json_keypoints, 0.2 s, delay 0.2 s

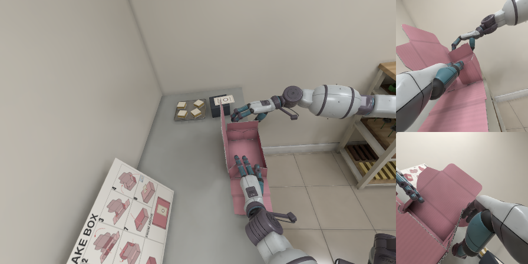R 761 -245 903, 60 34 -73, 53 51 67, 77, tips 21 10 153, 29 109 154, 6 105 154. L 640 5 791, 21 -45 -87, -58 66 -48, 36, tips 71 -127 93, 38 -177 120, 7 -190 126. Base. Camera 532 406 1549, 44 -57 -69, -87 -47 -17
{"right": {"points": [689.3, -284.8, 990.3, 735.2, -269.2, 870.4, 786.9, -219.8, 935.6], "thumb": [21.1, 10.2, 153.3], "index": [29.4, 109.4, 154.1], "middle": [6.0, 105.3, 154.4]}, "left": {"points": [614.7, 58.9, 895.5, 623.7, 23.5, 777.8, 656.2, -13.3, 804.6], "thumb": [71.1, -127.3, 92.7], "index": [37.6, -177.1, 119.9], "middle": [6.5, -190.1, 125.6]}, "base": [0.0, 0.0, 0.000]}

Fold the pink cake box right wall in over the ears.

{"right": {"points": [692.5, -276.0, 973.9, 755.0, -259.3, 864.4, 780.5, -201.4, 920.3], "thumb": [21.2, 16.6, 153.3], "index": [29.4, 102.4, 155.1], "middle": [6.0, 97.4, 154.4]}, "left": {"points": [616.4, 58.8, 882.2, 622.7, 28.2, 762.8, 656.9, -10.6, 788.5], "thumb": [71.1, -123.3, 99.7], "index": [37.5, -176.4, 120.1], "middle": [2.5, -185.1, 130.3]}}
